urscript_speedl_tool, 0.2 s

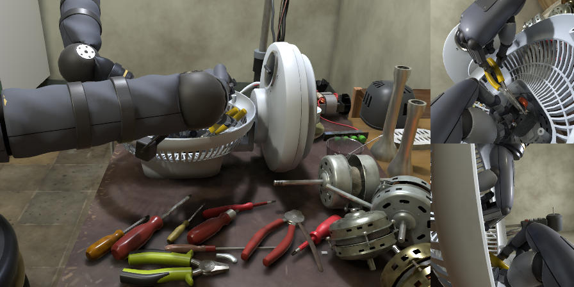R 26 284 667, 52 65 55, -44 -35 83, 2, tips 14 34 125, 16 57 126, 6 45 64, -10 43 57, -21 42 52. L -54 346 697, 39 92 6, -92 39 -1, 0, tips 14 -40 122, 23 -48 125, 6 -57 125, -10 -41 60, -22 -40 54. Camera 396, 1 45 89, 100 -2 0

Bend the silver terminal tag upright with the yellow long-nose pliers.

speedl(in_tool([0.000, 0.000, 0.000, 0.00, 0.00, 0.00]), a=5) # right
rq_move(240) # right
set_thumb([0.000, -0.013, 0.001]) # right
set_index([0.000, 0.014, 0.002]) # right
set_middle([0.000, 0.000, 0.000]) # right
set_ring([0.000, 0.000, 0.000]) # right
set_little([0.000, 0.000, 0.000]) # right
speedl(in_tool([0.000, 0.000, 0.000, 0.00, 0.00, 0.00]), a=5) # left
rq_move(255) # left
set_thumb([0.000, 0.000, 0.000]) # left
set_index([0.000, 0.000, 0.000]) # left
set_middle([0.000, 0.000, 0.000]) # left
set_ring([0.000, 0.000, 0.000]) # left
set_little([0.000, 0.000, 0.000]) # left
